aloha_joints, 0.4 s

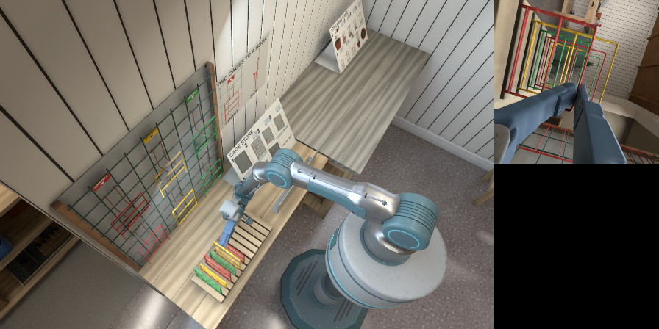R joints -3 95 67 -102 -88 109, 527 267 160, -23 97 -10, 1 10 99, 2. Torso joints 419. Base. Camera 254 536 1467, 27 -42 -87, -82 -57 2
[-0.047, 1.657, 1.178, -1.777, -1.535, 1.902, 0.03, 0.419, 0.000, 0.000, 0.000]

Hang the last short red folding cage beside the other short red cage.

[-0.045, 1.600, 1.248, -1.779, -1.532, 1.890, 0.00, 0.419, 0.000, 0.000, 0.000]
